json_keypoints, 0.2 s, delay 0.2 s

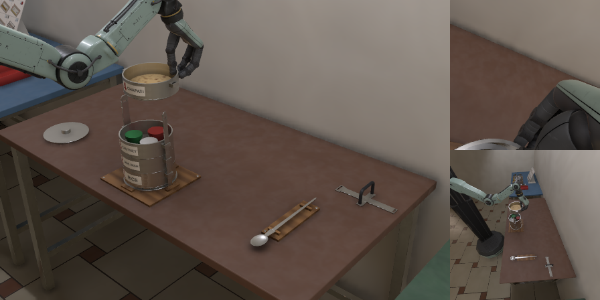R 575 468 348, -30 -17 -94, 82 46 -34, 0, tips 19 46 148, 26 63 150, 5 63 149, -17 59 146. Base. Camera 785 -1179 999, -4 87 -49, 100 3 -2
{"arm": {"points": [610.5, 488.1, 460.3, 566.5, 463.1, 351.0, 582.9, 472.3, 344.2], "thumb": [19.5, 46.3, 147.6], "index": [25.9, 63.3, 149.9], "middle": [4.9, 62.9, 149.0], "ring": [-16.5, 58.7, 145.8]}, "base": [0.0, 0.0, 0.000]}

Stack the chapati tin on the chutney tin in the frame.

{"arm": {"points": [610.2, 489.6, 460.9, 565.4, 464.1, 352.1, 581.7, 473.2, 345.1], "thumb": [22.0, 78.3, 132.6], "index": [25.9, 40.9, 139.4], "middle": [5.6, 52.7, 143.5], "ring": [-16.5, 59.4, 145.8]}, "base": [-50.2, 1.4, -0.057]}
